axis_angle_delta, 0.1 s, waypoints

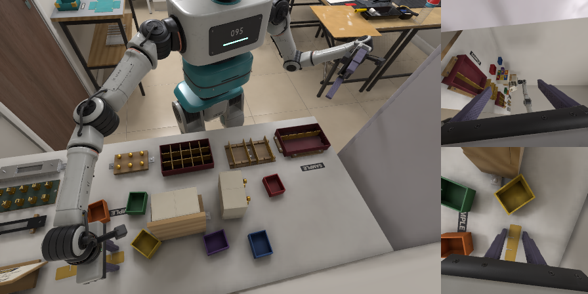R 495 -626 12, 0 0 -100, 97 -26 0, 44. L 409 300 238, 38 -92 -12, 14 -7 99, 128. Base. Camera 712 -423 744, -46 32 -83, 52 85 5

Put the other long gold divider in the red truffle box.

right position: 0.0 0.0 0.0; rotation: 0.01 -0.67 -0.75 0.6; gripper: 2.0
left position: 0.0 0.0 0.0; rotation: -0.20 0.84 0.51 0.5; gripper: 8.8
base: 0.0 0.0 0.0
